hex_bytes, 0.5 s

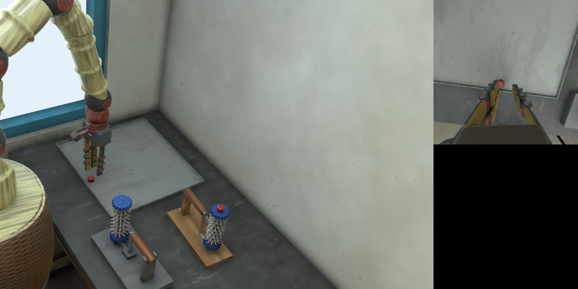R -210 1219 1332, 0 100 -2, 75 -1 -66, 32. Base. Camera 1295, 11 62 78, 99 -17 0

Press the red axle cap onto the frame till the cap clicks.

81F7AD885800800800C19800800800
